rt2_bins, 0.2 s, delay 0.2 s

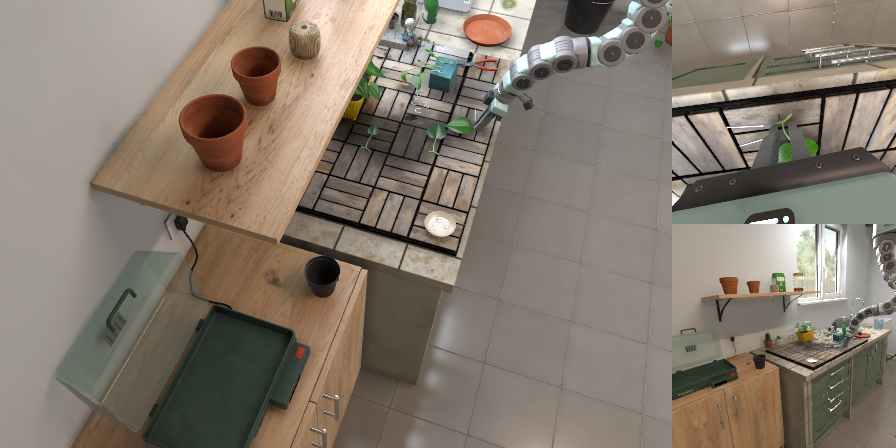R 326 140 15, 34 3 -94, -11 99 0, 18. Base. Camera 266 1700 1510, 20 -55 -81, -94 -34 0

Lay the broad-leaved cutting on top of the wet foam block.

0 128 128 128 128 128 128 212 128 128 128
